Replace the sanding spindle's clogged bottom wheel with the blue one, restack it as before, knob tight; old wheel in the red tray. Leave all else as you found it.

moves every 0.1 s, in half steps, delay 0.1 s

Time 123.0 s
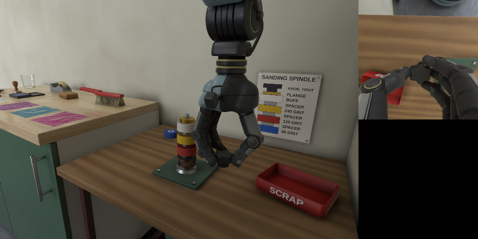C516 R527558356501600501418500557038t500473675i530517676m500534680r470518676e473404298

R513596479
R503584492
R500558498
R498534500
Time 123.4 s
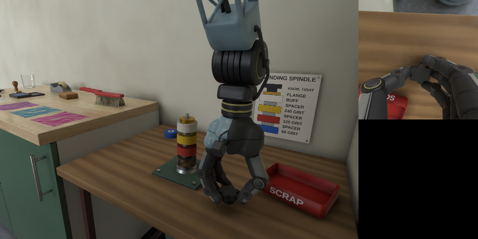C516 R529575353501600500417501556038t500473675i530517676m500534680r470518676e480414301

R498512500
hold
Rm500482495
hold
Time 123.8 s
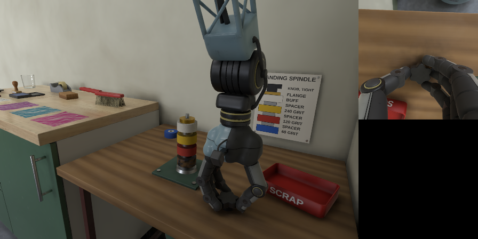C516 R529577353502600501417501556038t500473675i530517676m500533679r470518676e480415302

Rt500508498m500486496
Rt500503499m500495499
R498502502t500500499m500501500
Rt500499500i500501500r500501500
Ri500502500m500501500r500502500
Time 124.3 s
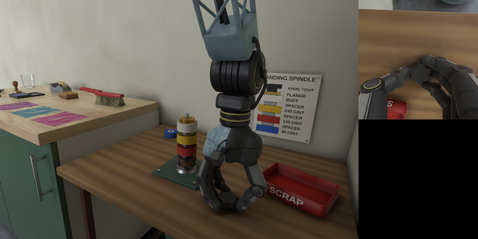C516 R529577353502600501417501556041t500471675i530517676m500535679r470518676e480415302

R500500500t500499500m500501500
R500496500t500497500i500504500m500503500r500504500
R500478500t500492500i500510501m500506500r500510501
R500454500t500490500i500516501m500507499r500515501
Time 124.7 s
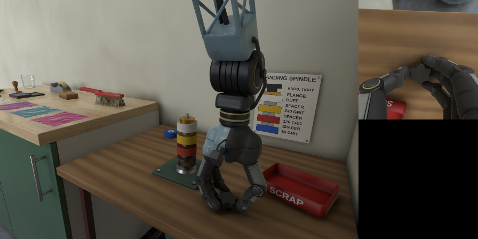C516 R529575353502600500417501556047t500468675i530521676m500538679r470522677e480414302

R500424500t500488500i500518501m500508499r500517501
R500400502t500488500i500517501m500508499r500516501
R496388506500498502500t500488500i500515500m500509499r500514500
R491388517t500490500i500511500m500507499r500511500
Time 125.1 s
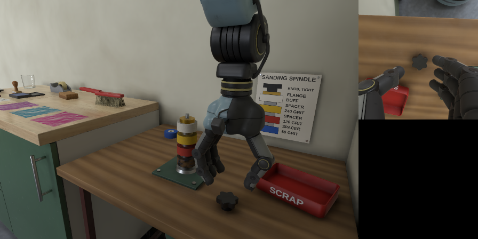C516 R528556354502600501417501555070t500455676i530542678m500548678r470542678e472402296

R482398535500496502500t500494500m500504500
R472408554500492500500m500501500
R461426573498490502500t500499500m500499500
R456442583498488502500m500497500
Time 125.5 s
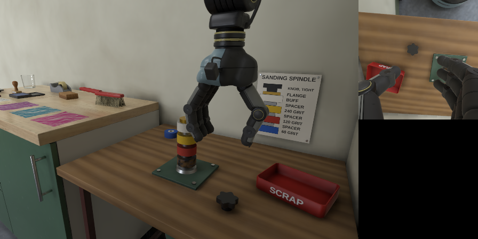C516 R523536364501600501414501551079t500449676i530548678m500551678r470548678e464393297

R450458594498488502500
R448468596500488502500
R448478596500486500500
R452490587500488500500
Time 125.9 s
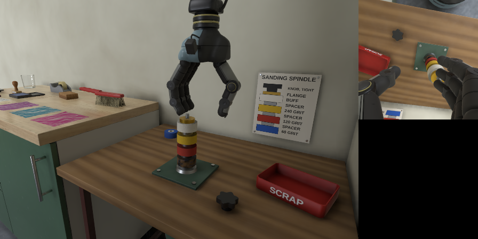C516 R512529384501600500410500543076t500449676i530548678m500549678r470548678e459393306

R463522569500490500500
R477560544500494502500
R491592521
R496606506
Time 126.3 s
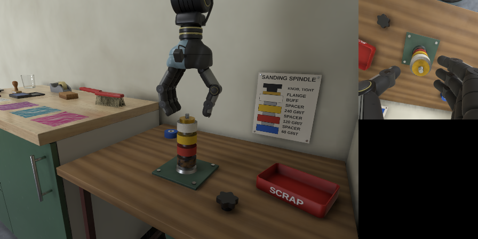C516 R507540395500600500408500539076t500449676i530548678m500549678r470548678e462400315

R498606498
R500596496
R500572498
R500546500
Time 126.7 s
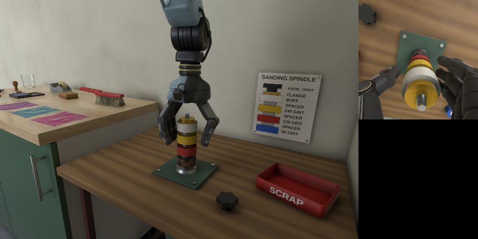C516 R507560395499600500408499539076t500449676i530548678m500549678r470548678e468410321

R500520500
hold
hold
hold
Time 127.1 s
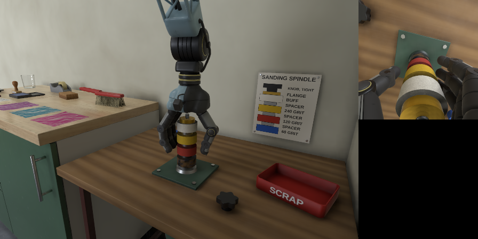C516 R507562395500600500408500538076t500449676i530548678m500549678r470548678e469412322

R500500500t500502500i500498500m500498500r500498500
Rt500505500i500495500m500495500r500495500
Rt500509500i500492500m500492500r500491500
R500498500t500511500i500489500m500489500r500489500
Rt500512500i500488500m500488500r500489500
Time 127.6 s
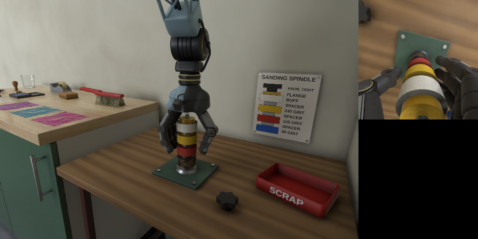C516 R507562395500600500408500539062t500456676i530541678m500542678r470541678e469412322

Rt500512500i500489500m500493500r500489500
Rt500512500i500489500m500502499r500488500
Rt500501500i500493500m500498499r500493500
Rt500505499i500500499m500492499r500500499
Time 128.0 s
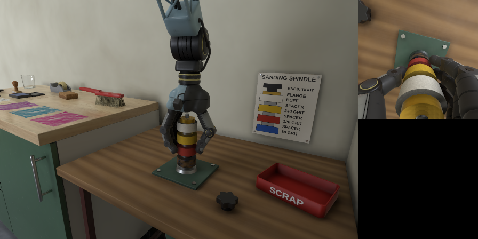C516 R507562395500600500408500539053t500465676i530529678m500542678r470528678e469412322

Rt500511496i500498499m500485498r500499499
Rt500518494i500496498m500484497r500496498
R500498498500500502500
R500492500502500506500t500518495i500493499m500482497r500495499
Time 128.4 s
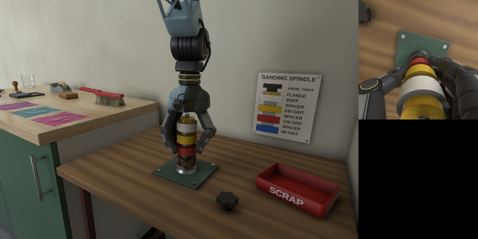C516 R507562395499600500408499539051t500466675i530528677m500540678r470526676e469412322

R500480500t500518495
R500468500
R498450500m500481496
R500438500
